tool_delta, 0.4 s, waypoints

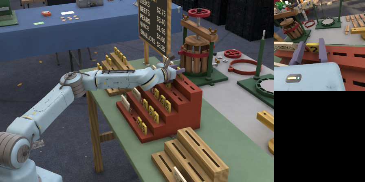R 183 655 1381, 82 7 56, 57 0 -82, 41. Base. Camera 893, -1 48 88, 100 3 0

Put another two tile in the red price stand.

R506501499500500500499 B500500500
